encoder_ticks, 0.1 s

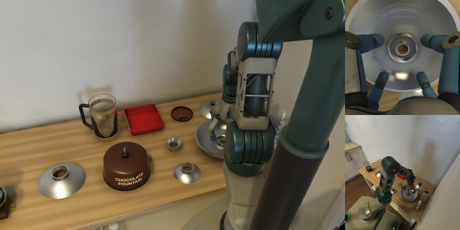R joints 33 1 14 132 0 34 -35, 436 -251 69, 0 0 -100, 100 2 0, 89, tips 0 -54 158, 54 0 158, 0 54 158, -54 0 158. Torso joints 591. Camera -186 433 914, 62 -44 -65, -56 -83 2
2424,2057,2206,3555,2050,2433,1647,89,0,-54,158,54,0,158,0,54,158,-54,0,158,591

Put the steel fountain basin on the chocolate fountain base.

2424,2056,2208,3558,2051,2425,1645,90,0,-54,158,55,0,158,0,55,158,-55,0,158,591
